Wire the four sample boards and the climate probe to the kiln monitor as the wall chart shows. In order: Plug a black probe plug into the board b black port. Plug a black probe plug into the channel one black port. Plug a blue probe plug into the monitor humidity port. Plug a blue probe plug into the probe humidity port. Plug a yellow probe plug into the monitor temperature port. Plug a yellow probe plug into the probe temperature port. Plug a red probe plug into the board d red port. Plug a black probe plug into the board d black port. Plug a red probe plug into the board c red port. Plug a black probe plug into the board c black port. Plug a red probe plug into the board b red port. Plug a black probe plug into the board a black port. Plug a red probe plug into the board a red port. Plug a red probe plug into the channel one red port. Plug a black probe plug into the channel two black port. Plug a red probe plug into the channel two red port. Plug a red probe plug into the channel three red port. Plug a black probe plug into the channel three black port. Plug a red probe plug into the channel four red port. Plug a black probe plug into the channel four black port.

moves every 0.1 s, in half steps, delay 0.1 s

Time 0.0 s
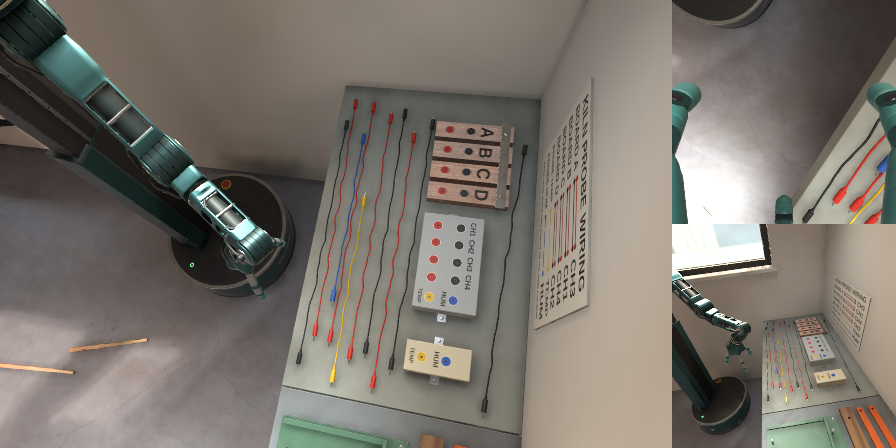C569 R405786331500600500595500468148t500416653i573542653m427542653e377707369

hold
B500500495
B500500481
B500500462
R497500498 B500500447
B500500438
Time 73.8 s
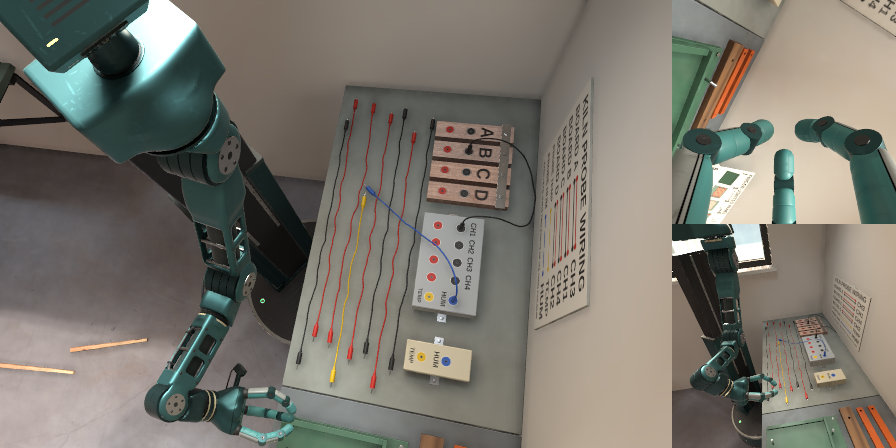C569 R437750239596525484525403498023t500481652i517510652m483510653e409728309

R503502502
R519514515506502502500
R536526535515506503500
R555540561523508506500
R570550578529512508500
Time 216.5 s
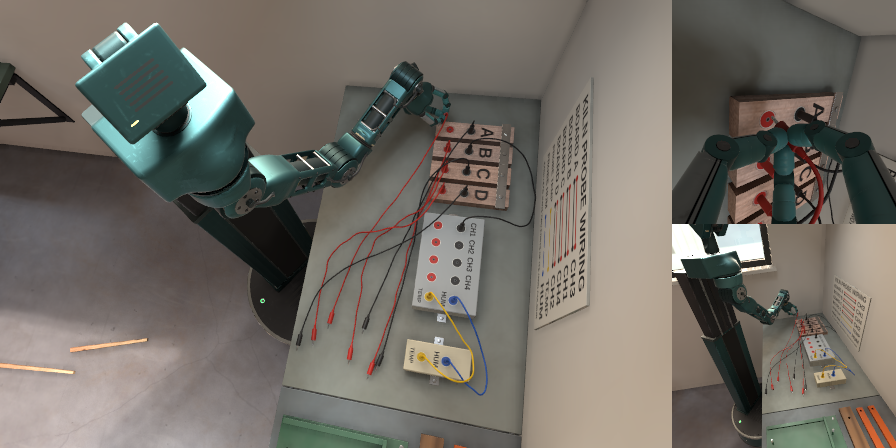C569 R534787435564577497566442452003t500495651i510506651m490506651e463749384

R510518497461484504500
R501510498474490506500
R498504499488496504500
hold
R500500497500500500500
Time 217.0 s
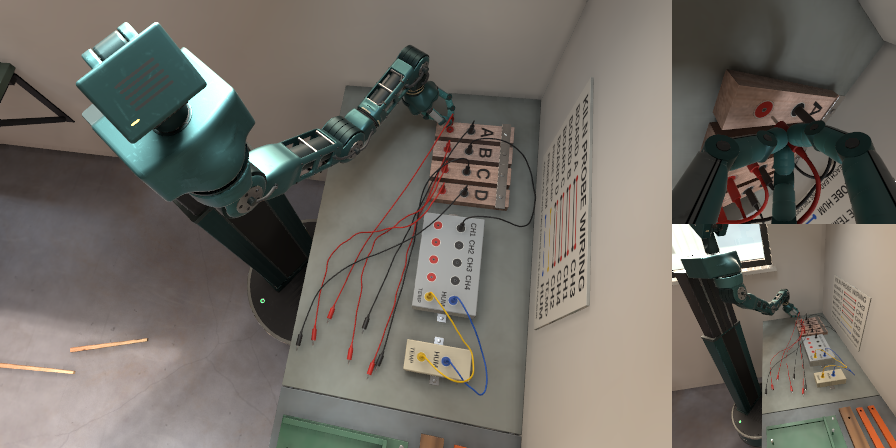C569 R537791434564574480571433481003t500495651i510506651m490506651e468739393

hold
R500500500
hold
R502506501
R502514501
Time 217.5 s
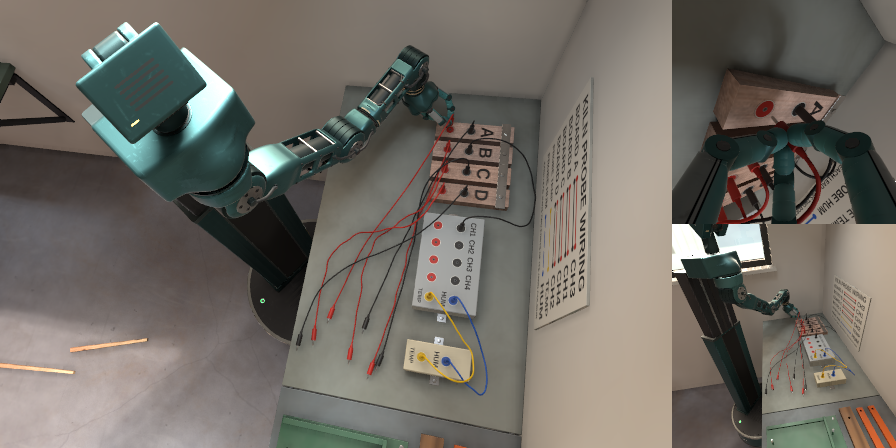C569 R537791433564574480571433481003t500495651i510506651m490506651e468739393

R500516500
R500514500
R500514500
R500514500
R498512499500500503500
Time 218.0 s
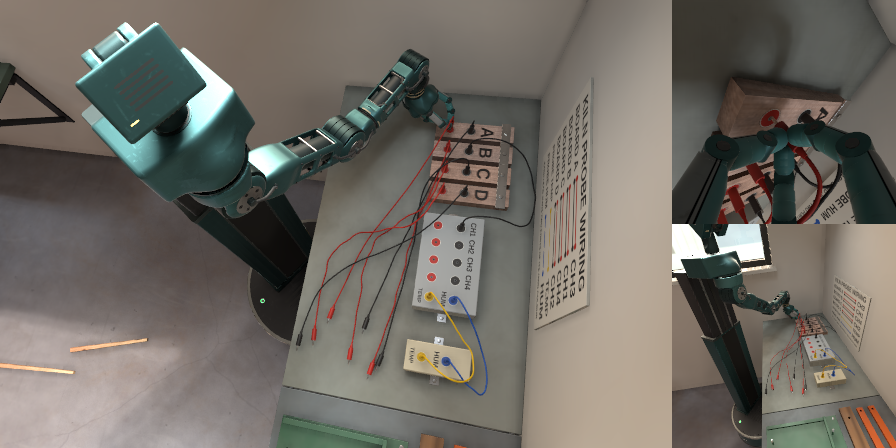C569 R538795434565574480571433480003t500495651i510506651m490506651e468738393

hold
hold
R499506502
hold
R497506500
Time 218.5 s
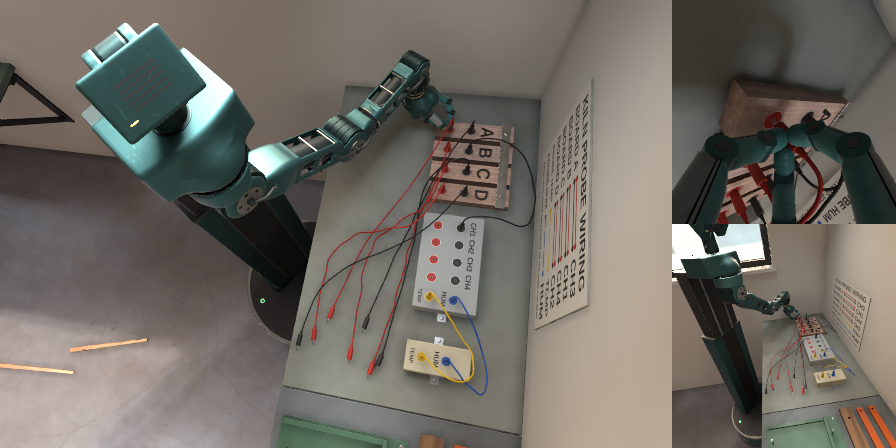C569 R538796433564574480572433480003t500495651i510506651m490506651e469738393

R499514502
R497524500
R497524500
R494526498
hold
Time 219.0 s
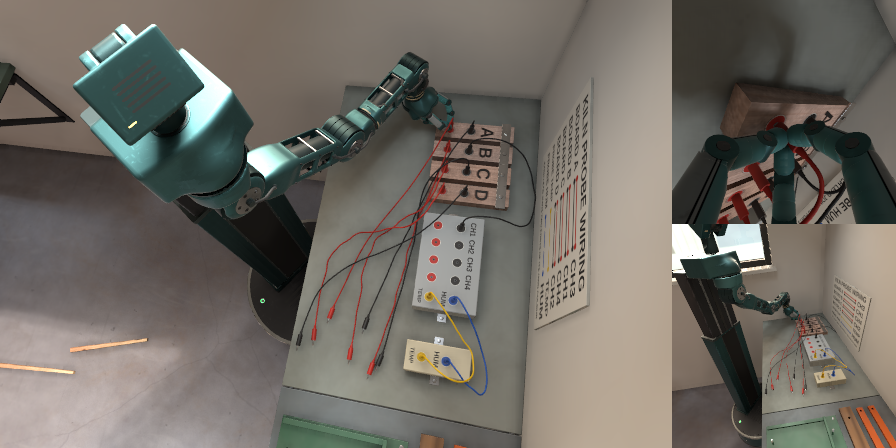C569 R537797434565574480571432480003t500495651i510506651m490506651e469738393

R498520499
hold
hold
R498510499i480489486m520488486
R498504499t500501500i499500500m501500500
R498502499t500499500i501500500m499500500
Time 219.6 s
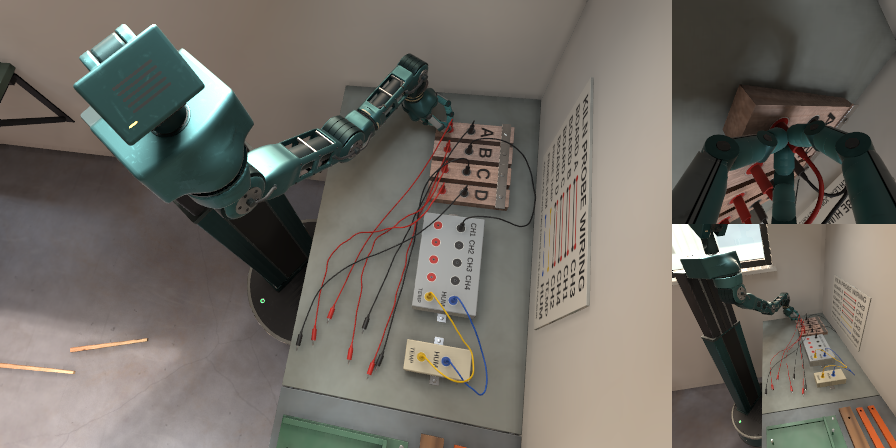C569 R537798433564574480571433480003t500495651i510506651m490506651e468738393

R498502499t500498500i501501500m498501500
Rt500497500i502501500m498501500
R500498500500500500500t500496500i503501500m498501500
R496492502t500490501i507504501m493504501
R490484503t500490501i508505501
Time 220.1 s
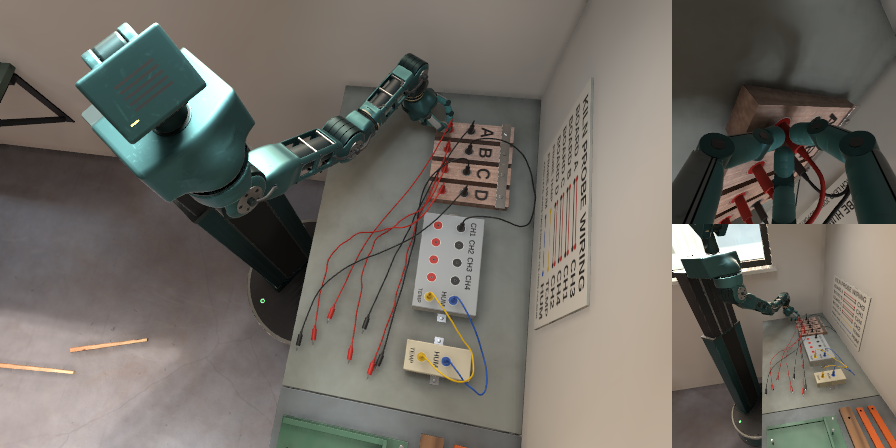C569 R537798433564574480572433481010t500491651i513508651m487508651e468739393

R481472503t500492501i505503501m496502501
R474460506i500500501m500500501
R466450510
R465446512
R478466507
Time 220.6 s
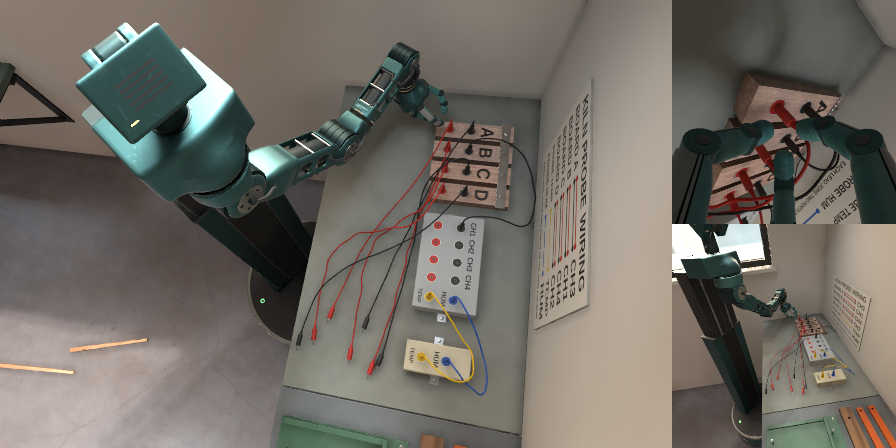C569 R530788435564575481572433480023t500481652i518510653m482510653e465742393

R492490501
R500500500
hold
R500498500
R500492500
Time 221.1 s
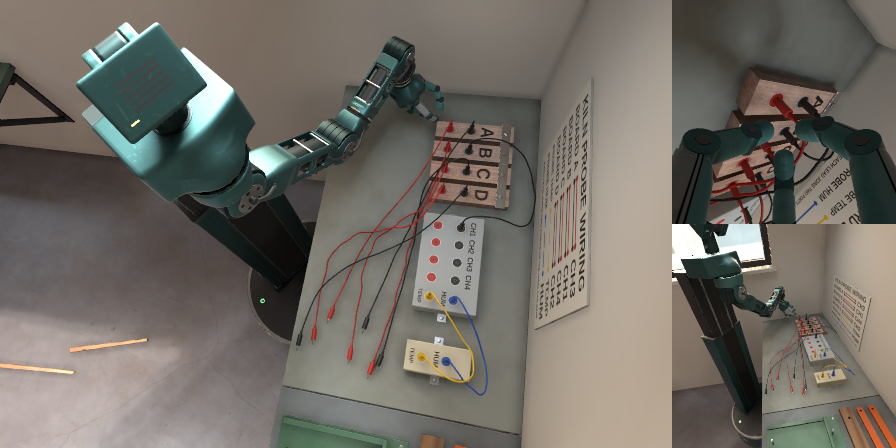C569 R528785436564575480572433481023t500481652i517510653m483510653e463742393

R500482500e500482500
R501470498e500466500
R501460498e500458500
R498450499e500458500
R500446500e502456501
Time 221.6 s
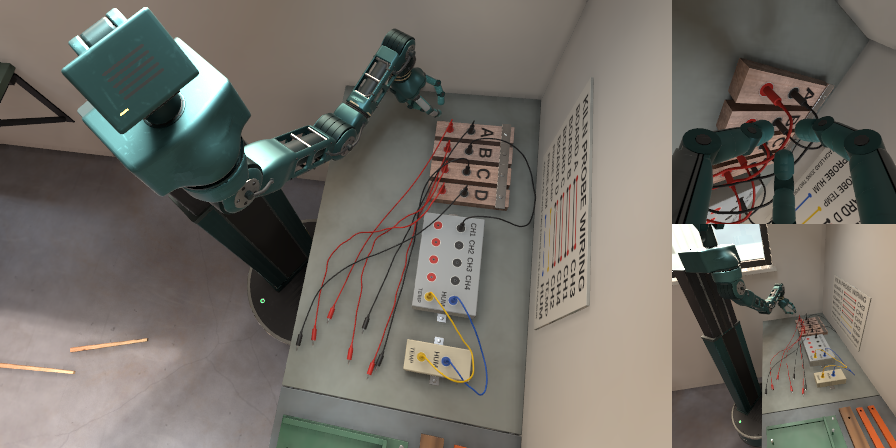C569 R528777436564574480572433481023t500481652i517510653m483510653e463736394

R500454500e500458500
R500462500e500460500
R500462500e500460500
R500460500e500460500
R498458499e500460500
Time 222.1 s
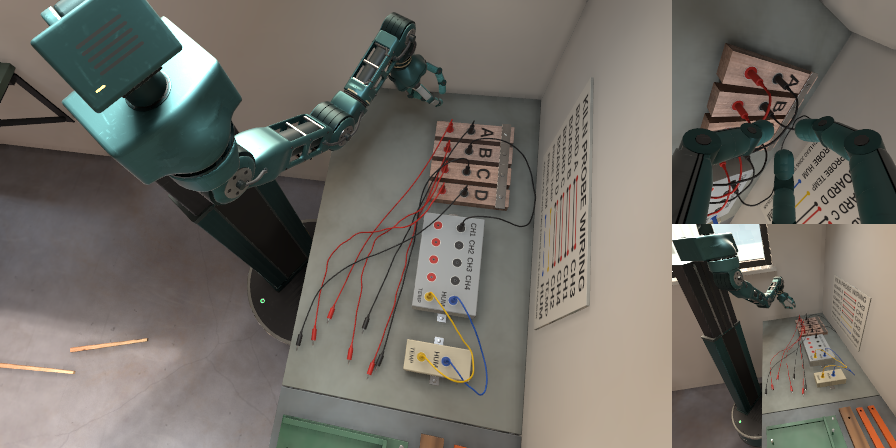C569 R528765436564575480572433480023t500481652i517510653m483510653e464725394

R498460499e500460500
R500462500e500460500
R500462500e500460500
R500460500e500460500
R500460500e500460500
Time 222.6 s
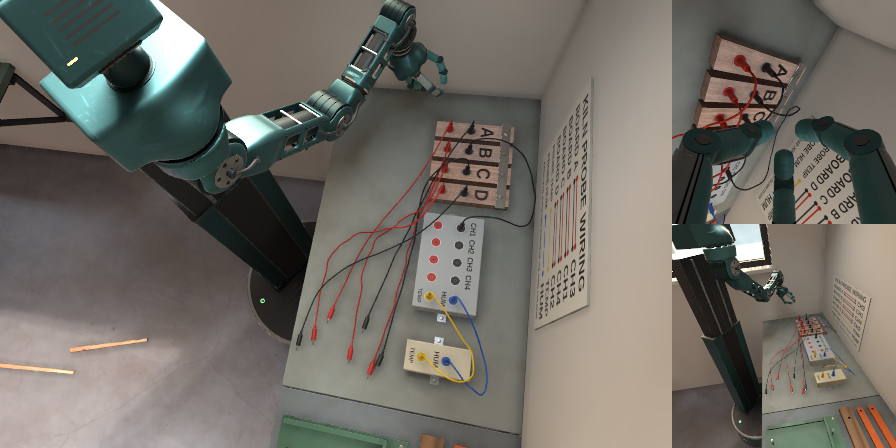C569 R528754436564574480572433480023t500481652i517510653m483510653e464714394

R500462500e500460500
R500466500e498460499
R500474500e498464499
R498486499e498478499
hold
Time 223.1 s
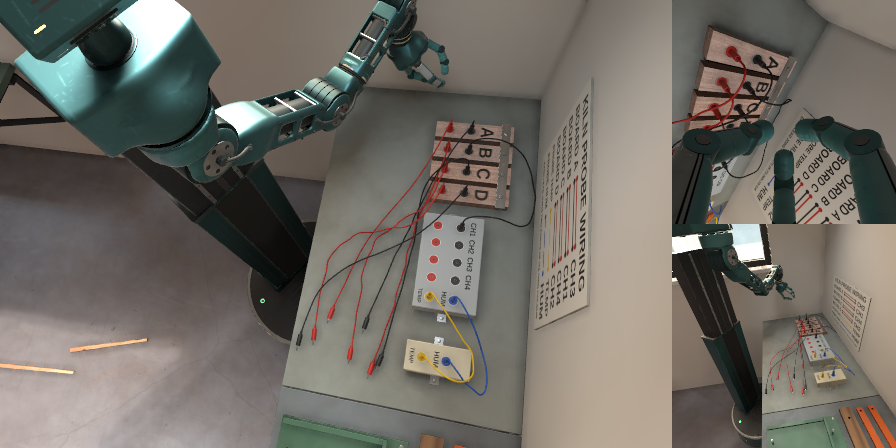C569 R528745436564574480572433481023t500481652i517510653m483510653e463703394

hold
hold
hold
R501514474492494497500
R500534444485488497500
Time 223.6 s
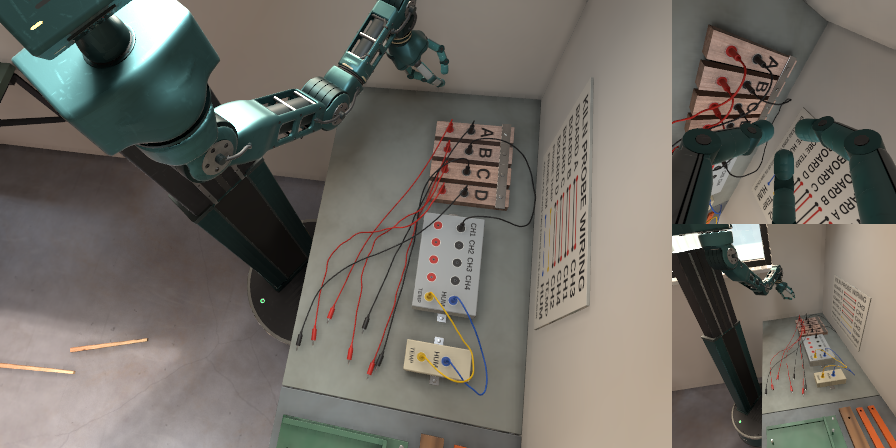C569 R528745436564574480572433481023t500481652i517510653m483510653e463702393

R496552414479484495500
R493560395473480493500
R491562384471478497500
R489558383470476498500
R485556382469476503500
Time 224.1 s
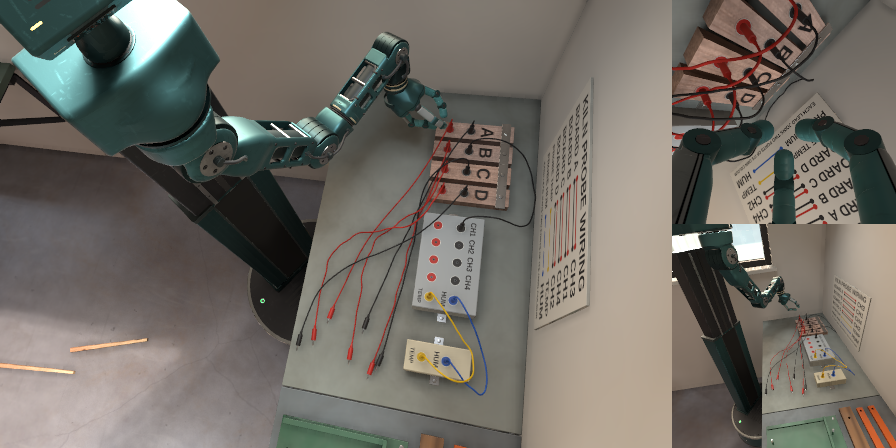C569 R527760409571567477570429510023t500481652i517510653m483510653e455717379

R481554381469478505500
R479550380468478507500
R474546380468478511500
R469540381467480516500
R464538380465480519500
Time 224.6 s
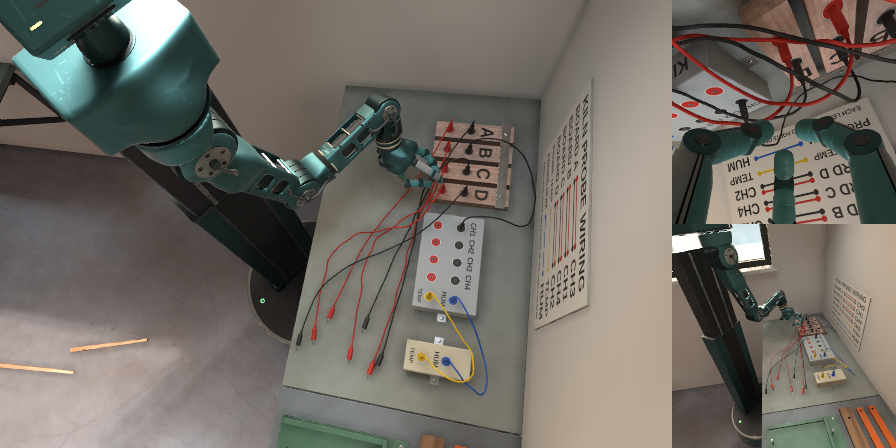C569 R522774377571565473569443544023t500481652i517510653m483510653e443728360

R462534380464482524500
R459532381465486529500
R455528383465488532500
R452526384466490535500
R451524385466492538500
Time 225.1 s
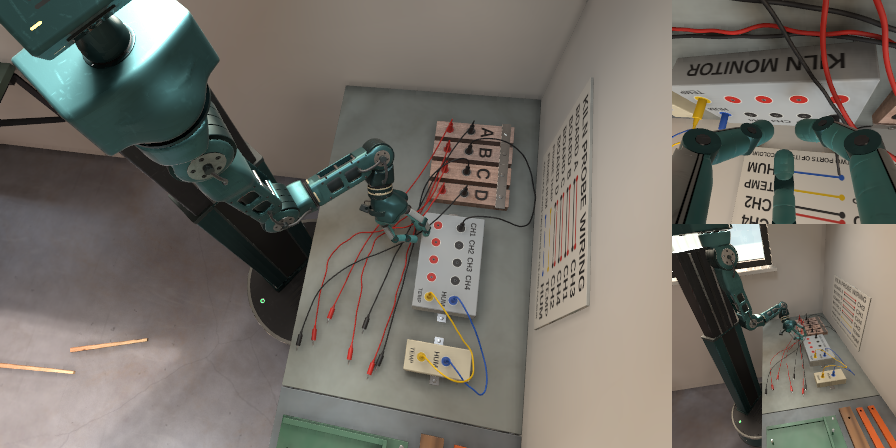C569 R510783344558572462570479568023t500481652i517510653m483510653e431731348

R448522386467494543500
R445520386469498544500
R444518388470498547500
R443516387470498550500
R444514388472498554500
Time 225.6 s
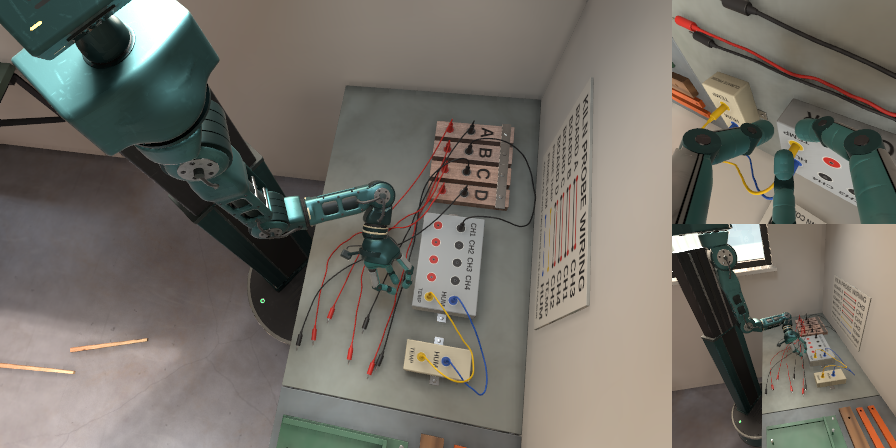C569 R495788312529577443564528571023t500481652i517510653m483510653e427732344

R447516394475494556500
R451518402480492557500
R459524415486486558500
R470528428491482558500
R481528450496484544500
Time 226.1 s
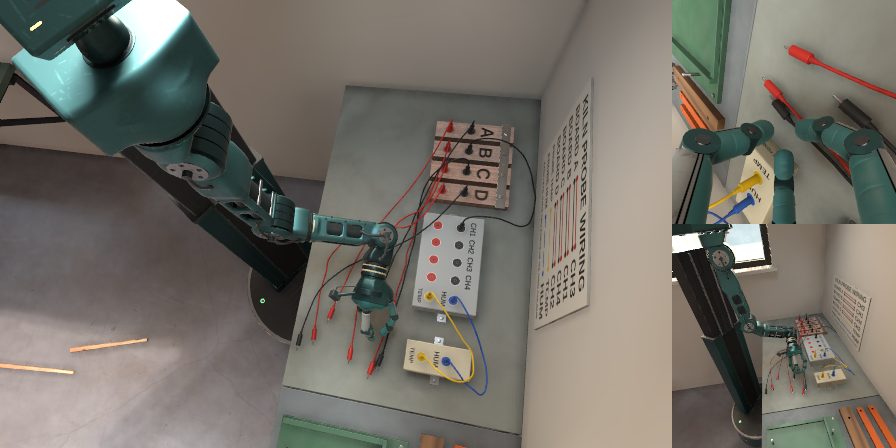C569 R480794285495572431531567567023t500481652i517510653m483510653e431731343

R493522471499486529500
R501512488500492514500
hold
R502500501
hold
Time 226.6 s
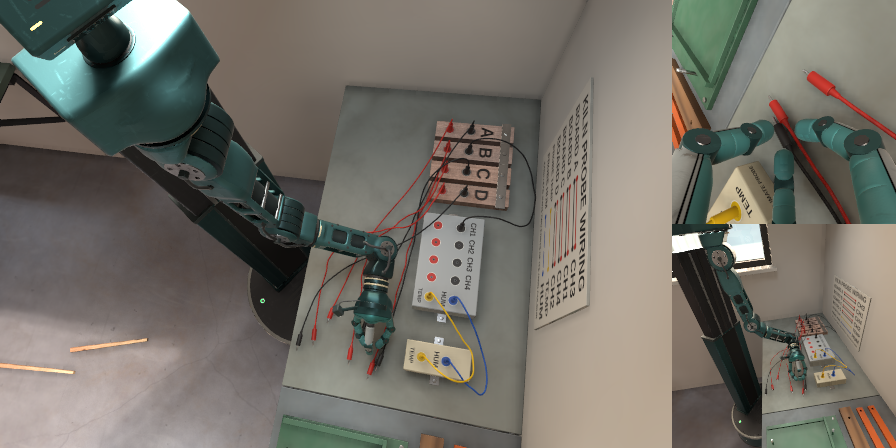C569 R478797279487569429513572568023t500481652i517510653m483510653e436731341

R500502497
R496510488500504500500
R493518475500510500500
R492522470500514500500
R493522471500514500500
R497522483
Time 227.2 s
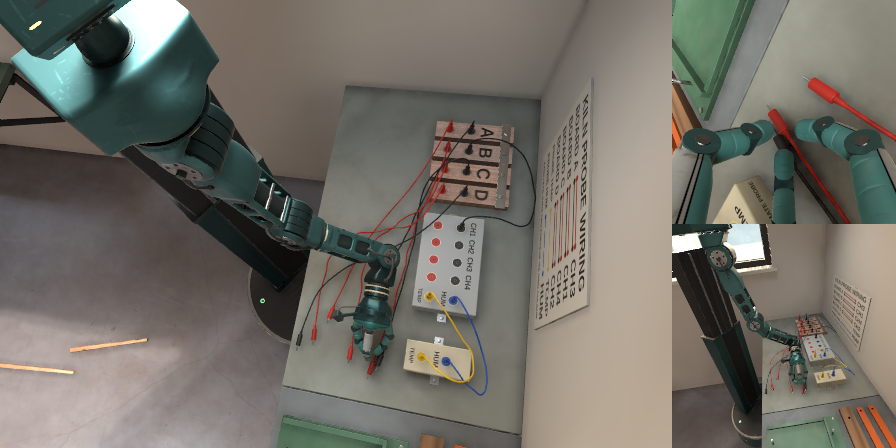C569 R477801275483569430517572567023t500481652i517510653m483510653e442729339

R499522494
R500516500
R496510502
R492508501m495503502
R486506502
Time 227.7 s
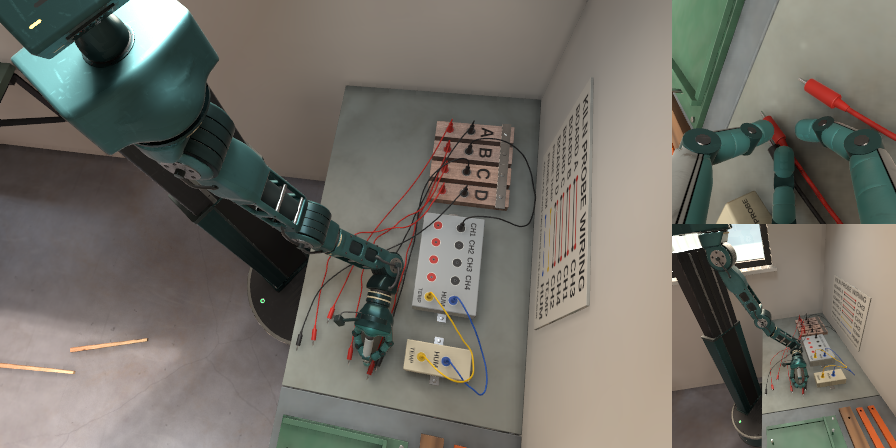C569 R476805273481569430519572566019t500481652i517510653m487507651e451727336

R482504505m493504503
R477500508m495503502
R476502510
R479504510
R487504505
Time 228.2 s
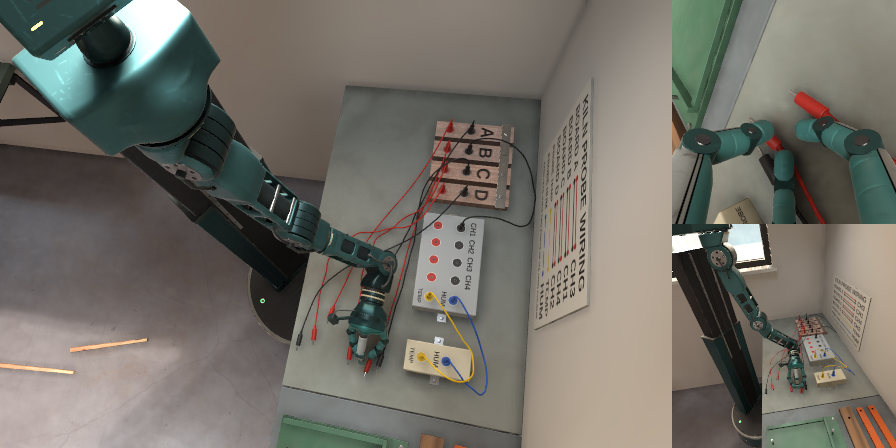C569 R472805274481569430520572566024t500481652i517510653m482510653e444729337

hold
hold
hold
Rm499501501
hold
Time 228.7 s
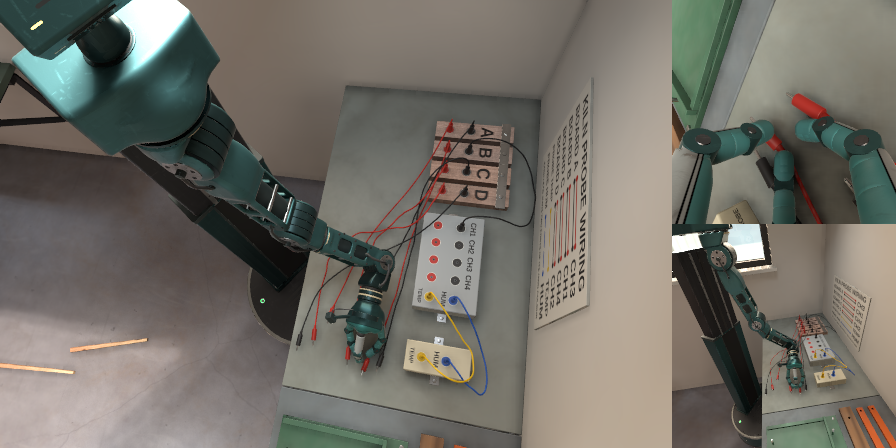C569 R471805275481569430520572566024t500481652i517510653m482511653e443729338

Rm500500501
R496500502
R494490501
R500476500502502501500
R518466505506504499500m501500500
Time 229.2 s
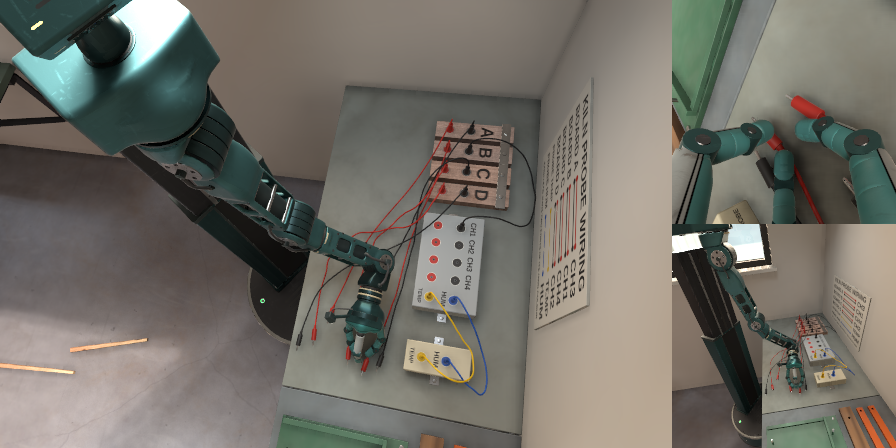C569 R471804275481569431519572567024t500481652i517510653m482511653e441730338

R532466510508506499500m501499499
R523480506
R509494501
hold
hold
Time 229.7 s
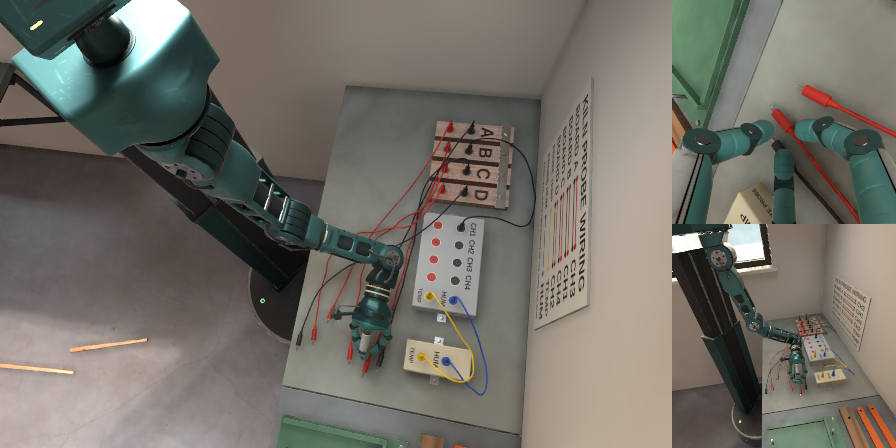C569 R475798277479572434522569569023t500481652i517510653m483510653e439730339

hold
R499504484500482500500
R497512469500462500500
R495522465498454499500
R495528469498456499500
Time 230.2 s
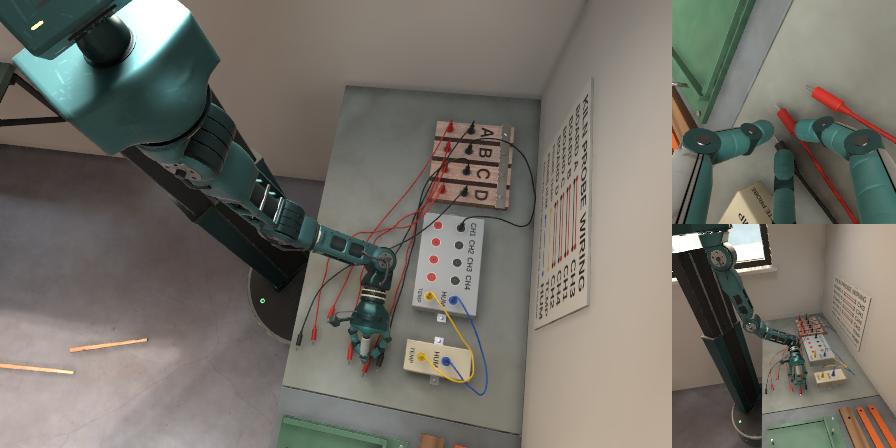C569 R475800273488572432513569571023t500481652i517510653m483510653e433731340

R497532481500472500500
R499530492500488500500
R502518497
R500510500
hold
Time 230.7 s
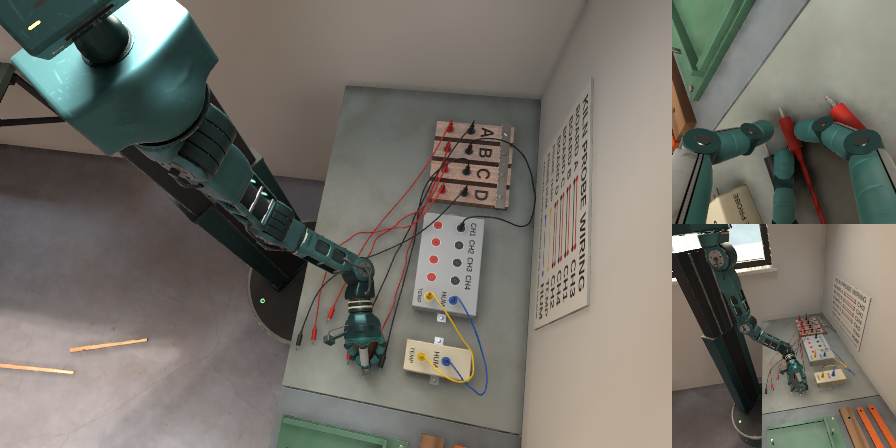C569 R475806269503572431497569572021t500481652i516509652m484509652e429731340

hold
Rm498501501
Rt500511500i485491493m516491492
Ri483490491m517490491
Ri486492493m514492492
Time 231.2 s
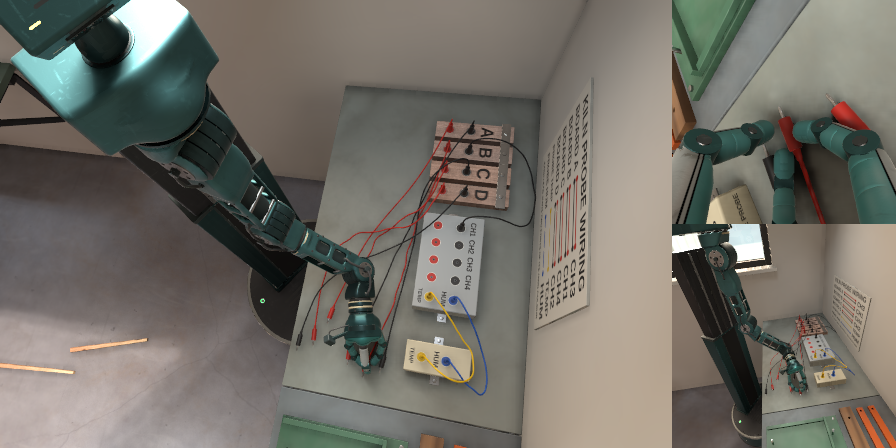C569 R475806269503572431497569572016t500483652i514508651m486508651e429731340

Ri489494494m511495494
Rt500502500m511495494
Rt500503500m511495494
Rt500504500m511495494
hold
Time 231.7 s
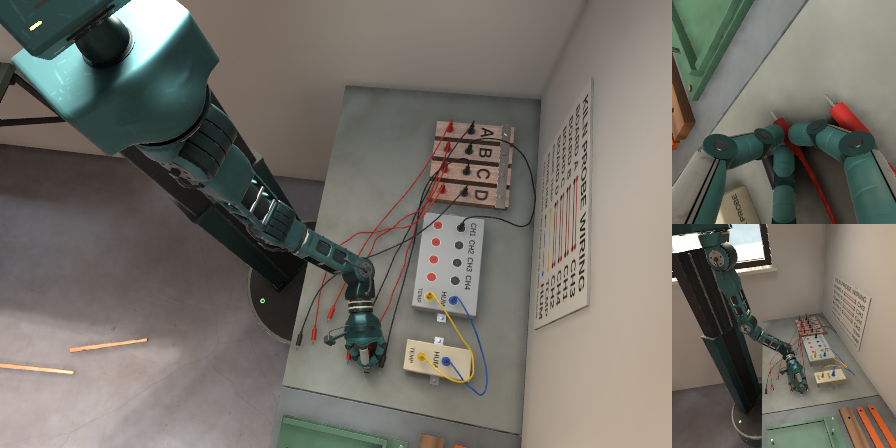C569 R475806268503572431497569572007t500491653i512507651m489507650e429731340

Rt500500499
R500502500t500499498
Rt500499497
Rt500500497
hold
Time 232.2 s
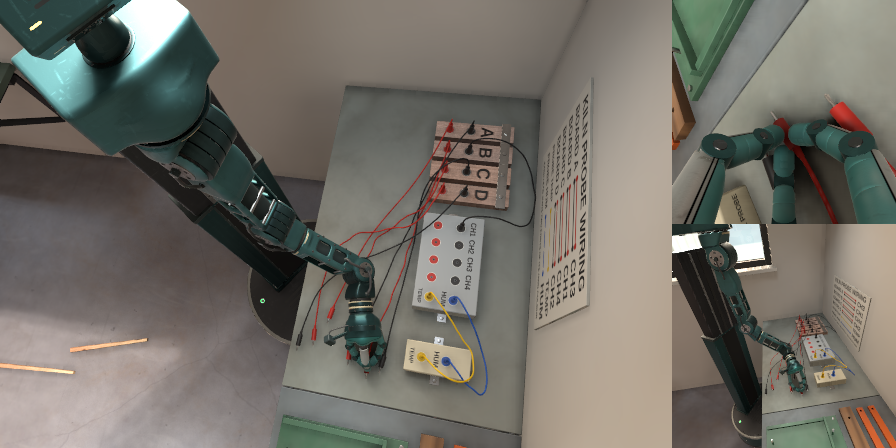C569 R475806268503572431497569572007t500491652i512507651m489506650e429731340

Rt500501502i503502502m496502502
Rt500500503
Rt500501502
hold
Rt500511493i486492492m515492492
Rt500523484i471484479m529483479
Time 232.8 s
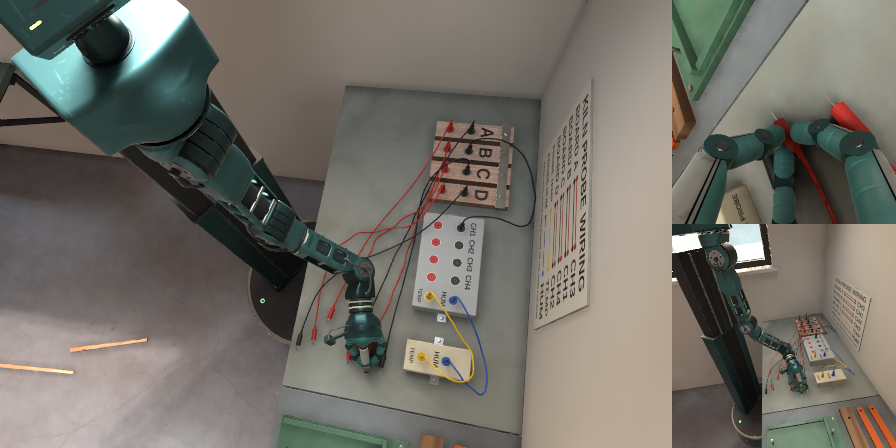C569 R475806269503572431497569572010t500492653i514508652m486508652e429731340

Rt500519487i474485481m525486482
Rt500514491m522488484
Rt500515491m523487483
Rt500515490i474485481m524486482
Rt500516489i474485480m524486481
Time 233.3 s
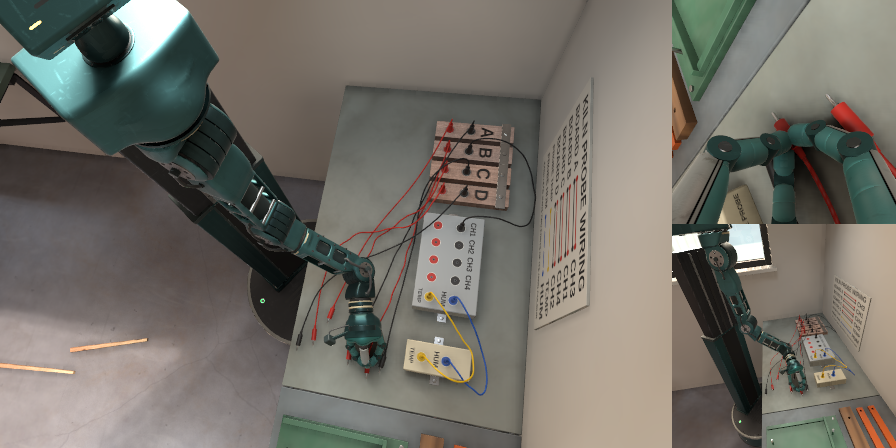C569 R475806268503572430498570572001t500499648i511506651m490506650e429731340

Ri473484478m525485480
Rt500517488i472484478m526485479
Rt500497502
Rt500496502
Rt500495503
Rt500499501
Rt500502499
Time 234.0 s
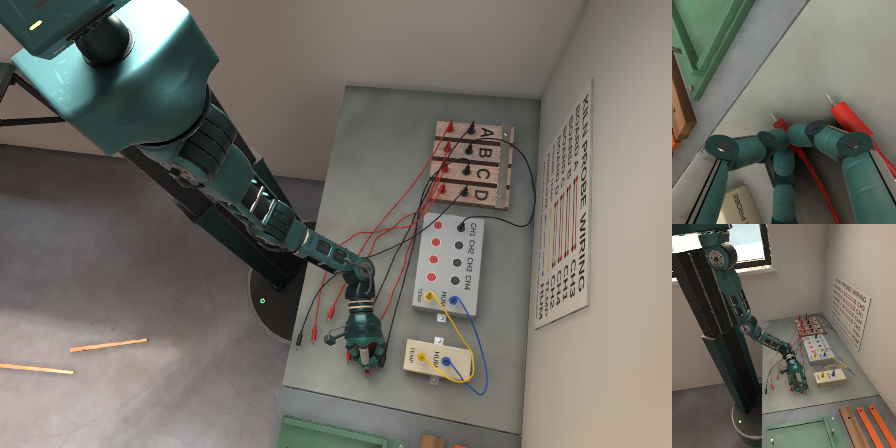C569 R475806268503572430497570572002t500495650i511506651m490506650e429731340

Rt500504498
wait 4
Rt500507496i488493493m510494494
Rt500518488i475485481m524486482
Rt500526479i465480467m534480468
Rt500525480i464479466
Ri465480467
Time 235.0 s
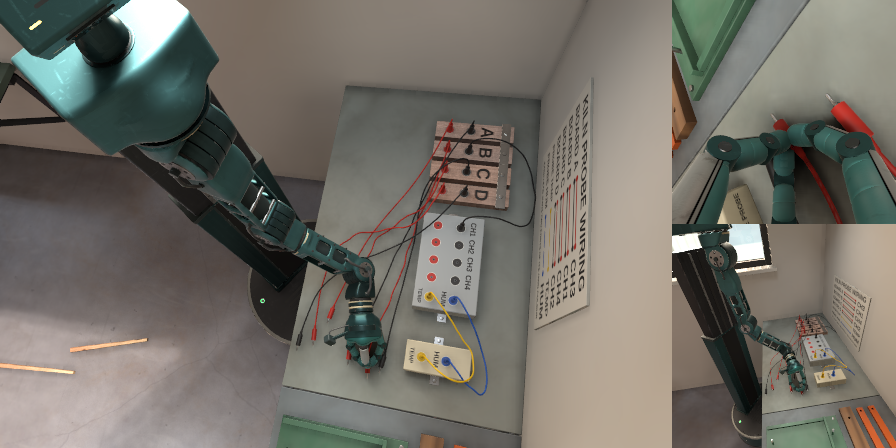C569 R475806268503572430498570572000t500498649i511506651m490506650e429731340

Rt500523482
Rt500502500
Rt500494504
Rt500492505
Rt500495503
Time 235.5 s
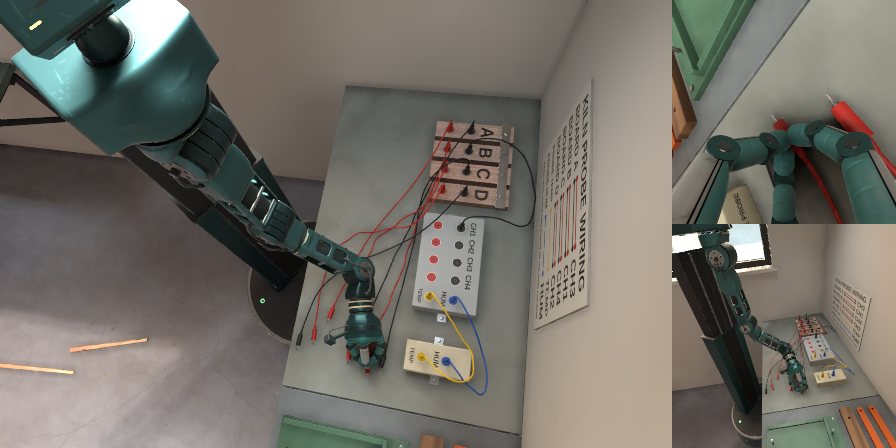C569 R475806269503572430497570572002t500496650i511506651m490506650e429731340

Rt500499501
Rt500504498i465480467
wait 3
Rt500505497
Rt500507495
Rt500510494
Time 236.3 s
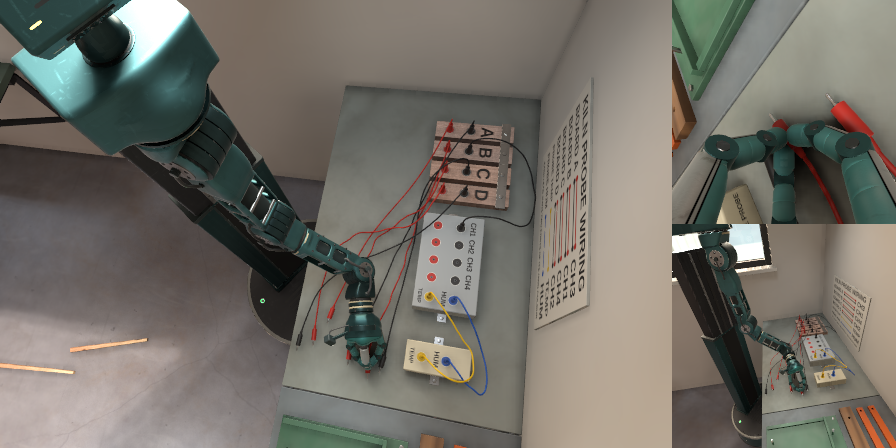C569 R475806269503572431498569572002t500495650i510506651m491505650e429731340

Rt500511493
R500500500t500508495
R500488500t500504498
R500472500501502498500
R504464505504512491500
R510464517510522482500
R528458544521526473500t500503499
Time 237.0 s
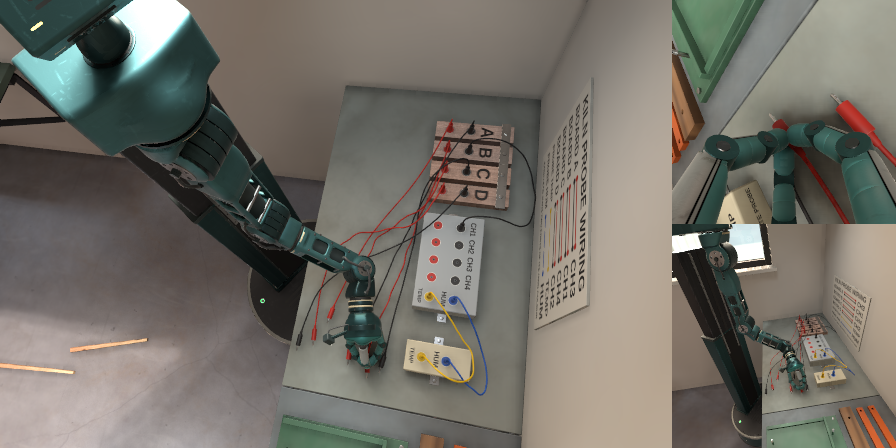C569 R475801269502573432502568573002t500496650i510506651m490505650e426732342

R543454571532524469500t500504498
R552456590537518468500t500506497
R556460598541512470500t500507496
R557464601541508473500t500508496
R555466599543508474500
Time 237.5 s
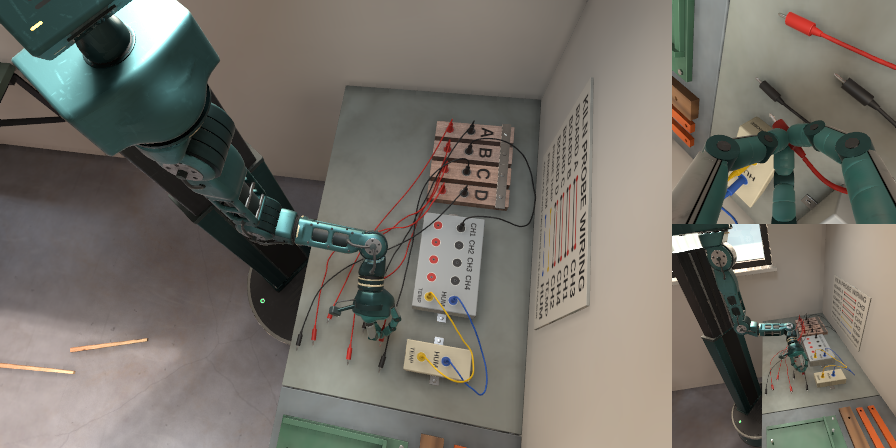C569 R487790289513588454533540586002t500496650i510506651m490506650e422732343

R558468599544508475500
R558470599546506476500
R558474599547504479500
R559476600548502480500
R562482600550500481500
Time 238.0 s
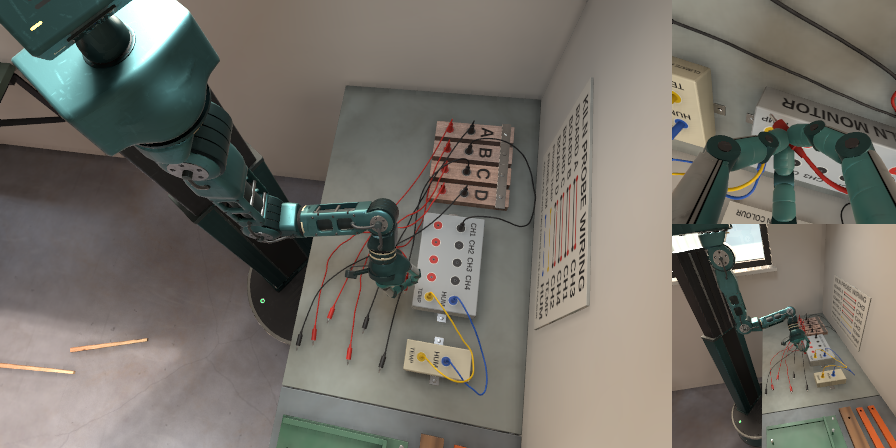C569 R502782317532594490542495591001t500496650i510506651m490505650e425732343

R562490600551500480500
R560500598553502481500
R557508593556506483500
R547518577556512486500
R534528556554518489500t500501499
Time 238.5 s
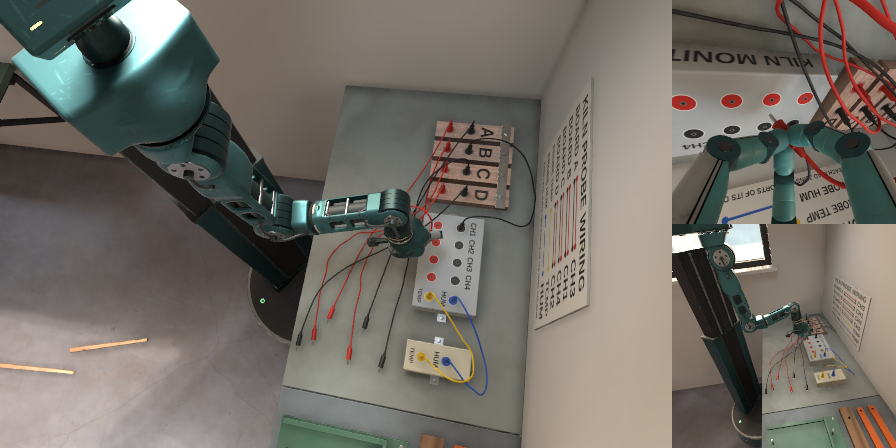C569 R518780346548582532539448576001t500496650i510506651m491505650e432731343

R520528531542518493500
R509522511527516497500
R502512501513510499500
hold
hold
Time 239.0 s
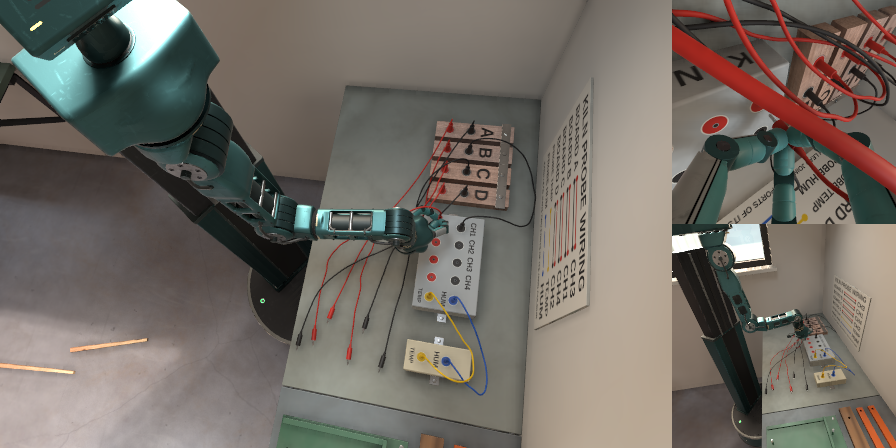C569 R524785354557566549544425550001t500495650i510506651m491505650e433731342

hold
R501502498500490500500
R502502497500480500500
R503500495500478500500
R502500497500478500500
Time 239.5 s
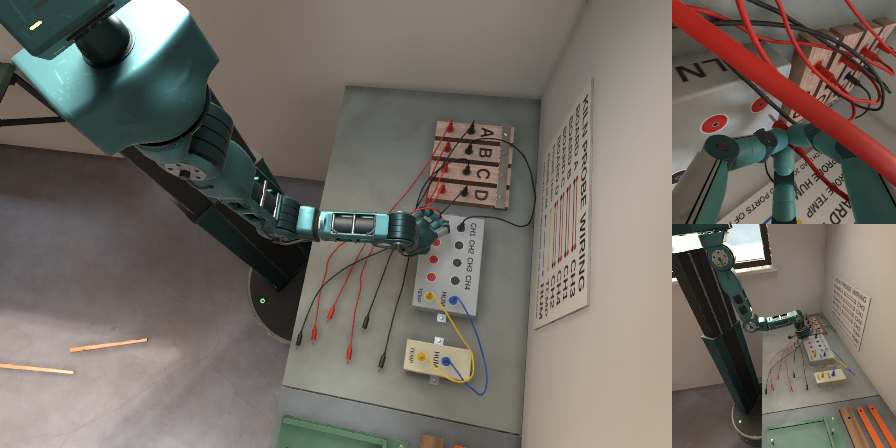C569 R524786354553566554539425553002t500495650i510506651m491505650e434731342

R503500500500486500500
R500500500
hold
hold
R500506500498500503500
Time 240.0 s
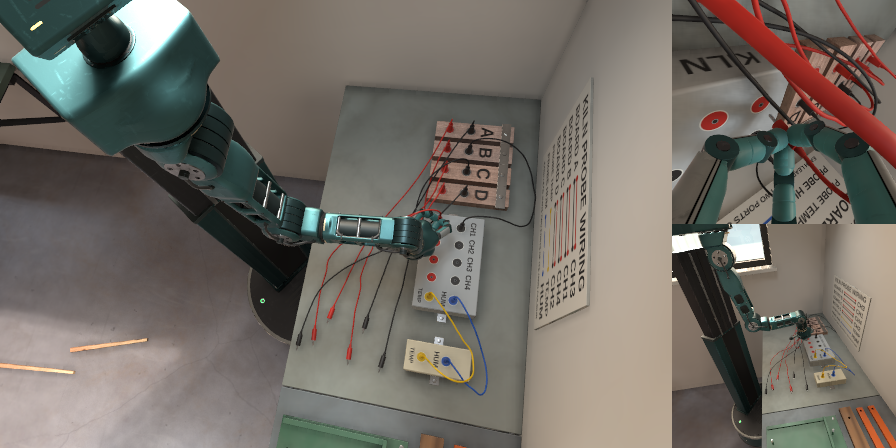C569 R524786354548566558534425556002t500495650i510506651m490506650e437730341

R501512498497500505500
R503514500
R500514500
R500514500
R498516499
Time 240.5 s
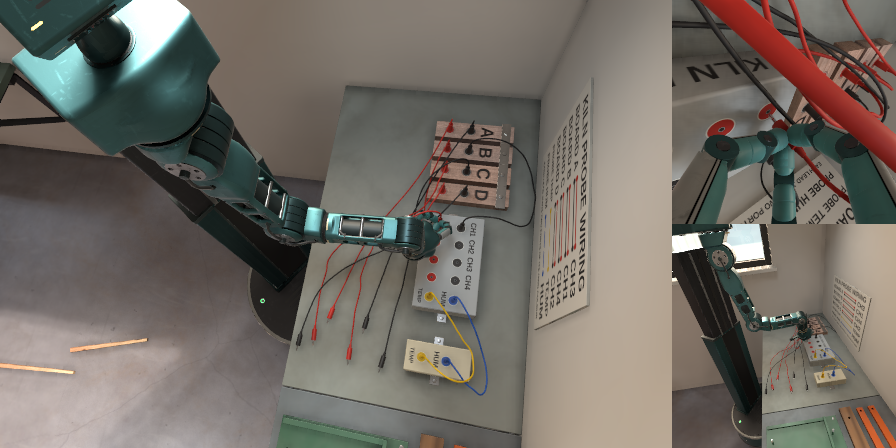C569 R524789354547567557536426558002t500495650i510506651m490506650e438730341

R500510500
hold
hold
Rt500503499
R500508500t500504498
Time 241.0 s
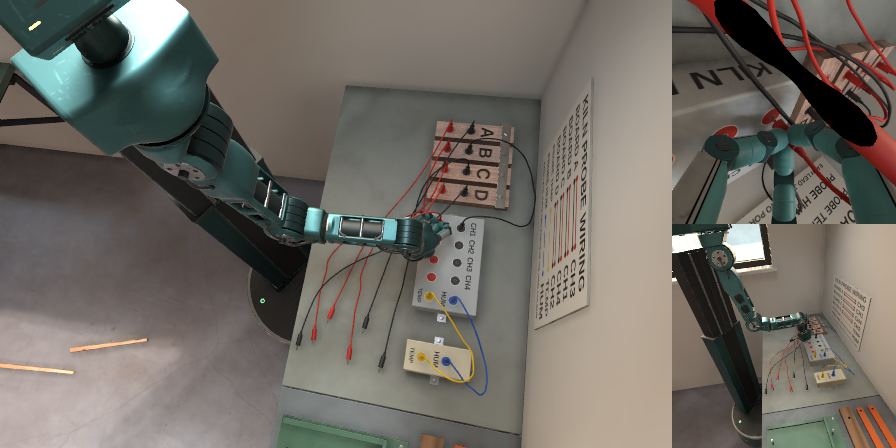C569 R524790354547567557536426557002t500495650i510506651m490506650e439730341

R498518499t500506497
R498524499t500507496
R498522499t500509495
R497522500
hold
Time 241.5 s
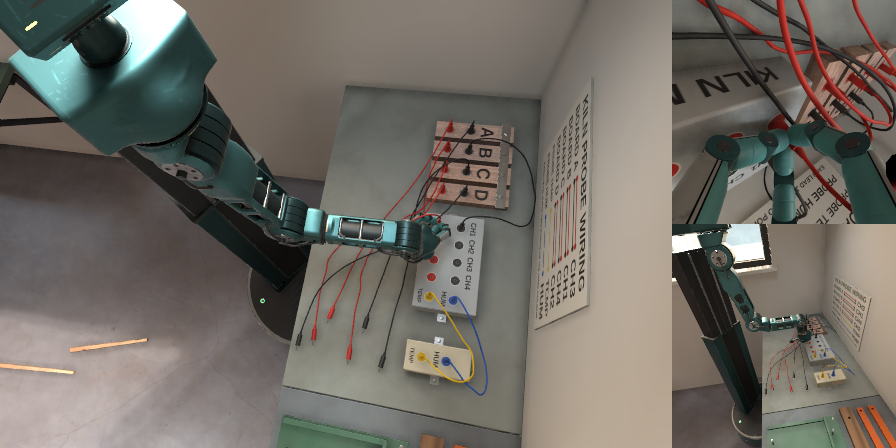C569 R524793354547567558535426557001t500497650i510506651m490506650e439730341

Rt500501500
Rt500502499
hold
Rt500504497
hold
R500510500t500484503i502501501m496502502
R500504500i509505502m490505503
R500500500i510506502m489506503
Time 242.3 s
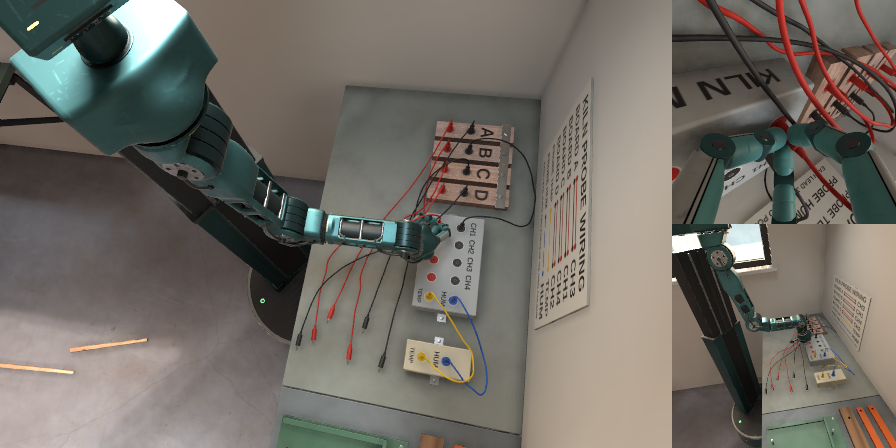C569 R524793354547567557535426557008t500488651i511506651m489506651e439730341

Ri509505502m490506503
Rt500494501i502501500m498501500
R497500500i498499500m502499500
R497496498t500494502m503498499
R493490493t500494502
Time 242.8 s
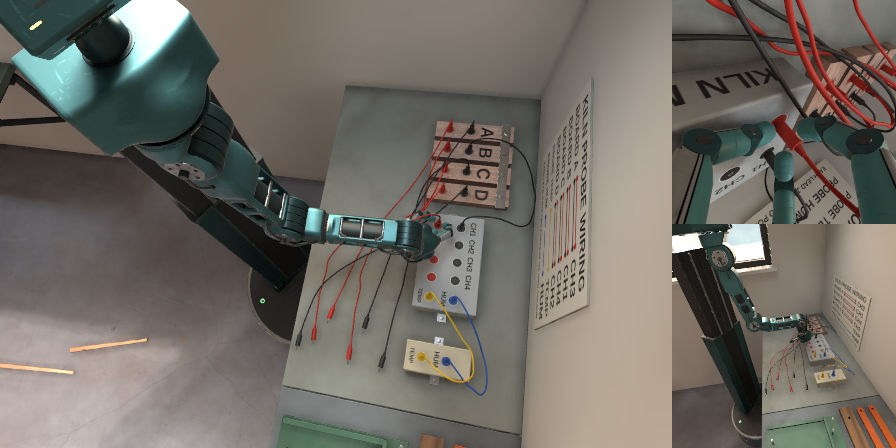C569 R524792354547567557536426558024t500482651i518511653m481511653e439730341

R489482488t500495502
R484470481t500498501
R478458475t500502500
R473448469t500503499
R466450461492500504500t500503499
